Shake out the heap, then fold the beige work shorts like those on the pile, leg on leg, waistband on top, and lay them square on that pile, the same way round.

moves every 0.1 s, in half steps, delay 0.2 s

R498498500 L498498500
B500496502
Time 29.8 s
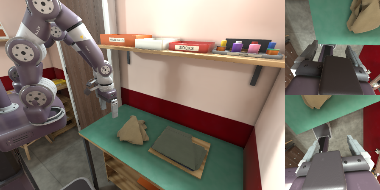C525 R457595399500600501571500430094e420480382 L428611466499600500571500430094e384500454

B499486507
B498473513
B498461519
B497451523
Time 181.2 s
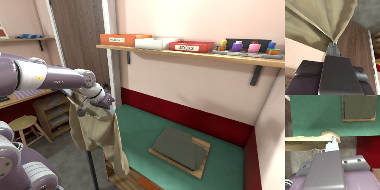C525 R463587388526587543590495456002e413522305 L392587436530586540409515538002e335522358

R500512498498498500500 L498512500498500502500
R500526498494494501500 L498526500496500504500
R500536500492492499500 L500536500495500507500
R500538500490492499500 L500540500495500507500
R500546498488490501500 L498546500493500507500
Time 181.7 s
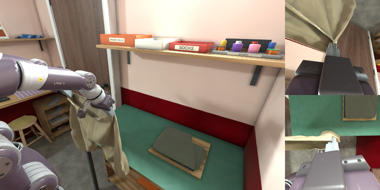C525 R463590388524588541591495458002e414522306 L392590436529587539408514538002e335522359

R500554496488488501500 L498552498493502507500
R500562498486486501500e510502515 L500562498491502507500e528494537
R500570498484484502500e529496547 L500572498489502509500e519494524
R502578498482484504500e520492534 L500578500487502511500e540504552
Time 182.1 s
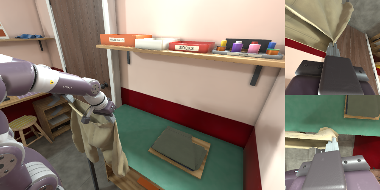C525 R463600388521591536593492465002e417522311 L392600436525591534408511538002e339522364

R502586498480482504500e539506562 L500584502487502511500e525502532
R502586500480480504500e524502540 L500588500485502512500e547516564
R500588498480480504500e543522568 L500588500485502512500
R500588496483480506500e545524570 L500590498485502512500
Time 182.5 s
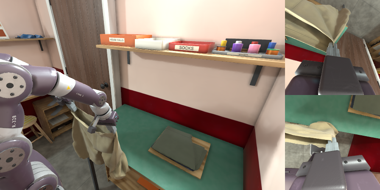C525 R463617387516595526597490478002e424523322 L392617436518595525408508538002e347523375

R500586496483480506500e545528570 L500586498487502511500
R500580496484482506500e541534562 L498580498489502509500
R500570498486482505500e536536557 L498572498489502509500
R498562496488484505500e533536549 L498564496491502509500
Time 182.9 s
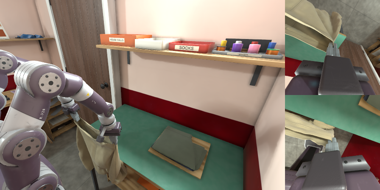C525 R464637387509599514599492494002e434528338 L392636436510599513408504539002e358528390

R500556496490486505500e529534543 L500556496491502507500
R500548496492488505500e526532538 L500546498492502505500
R500540498492490505500e521528532 L498540498494500505500
R500532498494492503500e517526526 L498534498494500505500
